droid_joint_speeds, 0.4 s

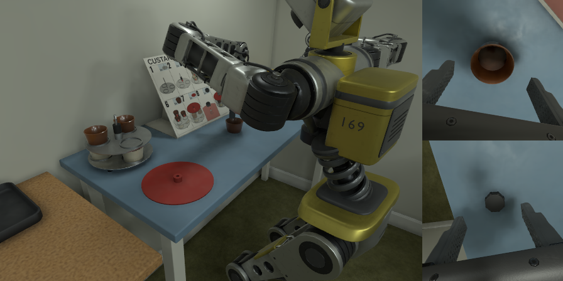R joints 84 91 -81 96 -90 93 -99, 352 -517 87, -1 0 -100, 97 24 -1, 73. L joints 105 -2 -105 83 -73 77 -65, 399 -82 85, 0 0 -100, 55 -83 0, 97. Torso joints 349. Base. Camera -244 647 463, 64 -61 -46, -69 -72 0

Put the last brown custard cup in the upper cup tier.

[0.00, 0.00, 0.00, 0.00, 0.00, 0.00, 0.00, 0.34, -0.10, -0.01, -0.09, 0.02, -0.11, -0.12, 0.04, 0.12, 0.000, 0.000, 0.000, 0.000]
